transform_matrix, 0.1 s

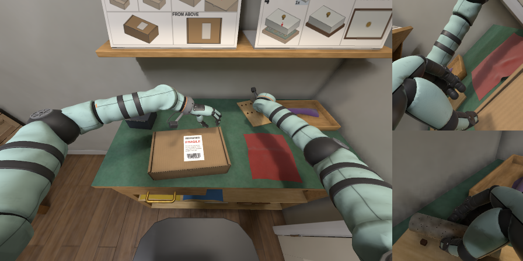R 748 -357 33, 62 18 -76, 27 -96 0, 19, tips 13 24 104, 20 56 105, 3 56 104. L 496 -62 144, 2 -39 -92, -3 92 -39, 29, tips 12 -19 104, 18 -60 105, 3 -60 105. Base. Head 0 43. Camera 156 -1 538, 62 0 -79, 0 -100 0
right matrix: 0.735 0.275 0.620 0.748 0.211 -0.962 0.176 -0.357 0.644 0.001 -0.765 0.033; gripper: 0.019; thumb: 0.013 0.024 0.104; index: 0.020 0.056 0.105; middle: 0.003 0.056 0.104
left matrix: -0.999 -0.033 0.015 0.496 -0.037 0.920 -0.391 -0.062 -0.001 -0.391 -0.920 0.144; gripper: 0.029; thumb: 0.012 -0.019 0.104; index: 0.018 -0.060 0.105; middle: 0.003 -0.060 0.105
base: 0.000 0.000 0.000
head: 0.001 0.751

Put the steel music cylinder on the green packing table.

right matrix: 0.734 0.276 0.620 0.746 0.211 -0.961 0.178 -0.357 0.645 0.000 -0.764 0.045; gripper: 0.004; thumb: 0.016 0.053 0.091; index: 0.017 0.036 0.097; middle: 0.004 0.048 0.101
left matrix: -0.999 -0.033 0.016 0.496 -0.037 0.919 -0.392 -0.062 -0.002 -0.392 -0.920 0.144; thumb: 0.013 -0.019 0.104; index: 0.018 -0.059 0.105
head: -0.001 0.750
